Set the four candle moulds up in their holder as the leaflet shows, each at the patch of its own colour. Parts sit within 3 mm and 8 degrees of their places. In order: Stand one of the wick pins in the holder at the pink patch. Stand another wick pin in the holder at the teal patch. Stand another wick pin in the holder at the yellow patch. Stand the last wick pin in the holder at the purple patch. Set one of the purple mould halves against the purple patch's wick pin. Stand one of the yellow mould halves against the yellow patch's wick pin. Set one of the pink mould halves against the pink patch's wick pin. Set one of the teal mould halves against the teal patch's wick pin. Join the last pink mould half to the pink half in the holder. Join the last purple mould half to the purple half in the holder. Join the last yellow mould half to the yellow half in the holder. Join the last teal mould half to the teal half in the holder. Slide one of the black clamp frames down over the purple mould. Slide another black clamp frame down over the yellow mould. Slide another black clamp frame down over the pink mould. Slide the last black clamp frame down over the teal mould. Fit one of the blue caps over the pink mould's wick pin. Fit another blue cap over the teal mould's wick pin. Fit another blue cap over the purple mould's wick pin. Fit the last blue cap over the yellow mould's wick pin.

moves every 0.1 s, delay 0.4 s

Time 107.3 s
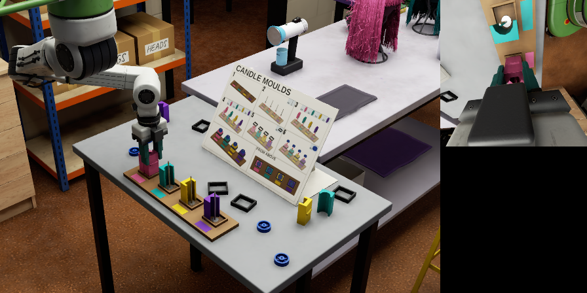C533 R450756621500600500426500433037e370678624

hold
R500500500
hold
hold
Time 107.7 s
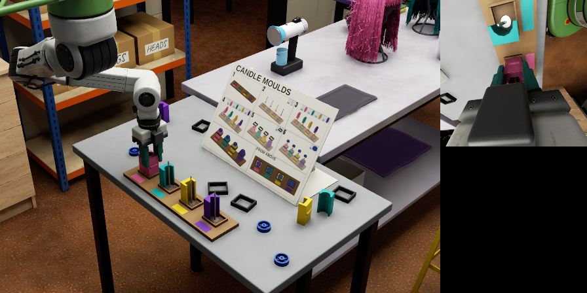C533 R450758621500600500426500433037e370679624

hold
R500500500500500500515
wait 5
R500494500
R500482501
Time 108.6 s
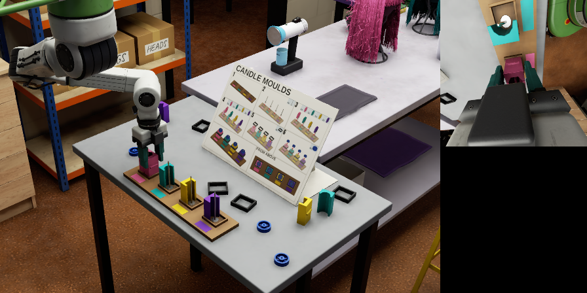C533 R450758621500600500426500433050e370679624

R500470505500497500504
R500463514500492500500
R501466528500485500500
R502478543500478500500
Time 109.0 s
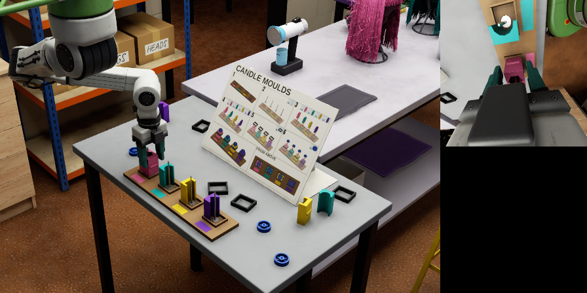C533 R450756621500600500426500433052e370679624

R502491555500471500500
R502501562500467500500
R502506565500466500500
R502508566500466500500
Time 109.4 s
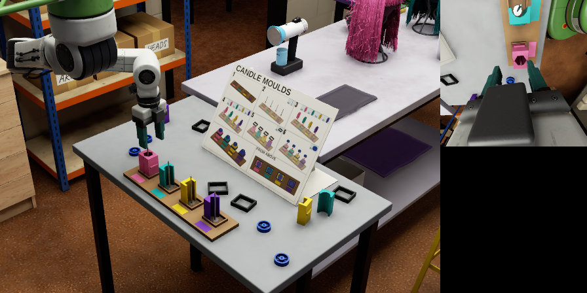C533 R451742629500600500437500423056e369673626

R502508567501466500500
R502508567501465500500
R502508566501465500500
R503508566501465500500
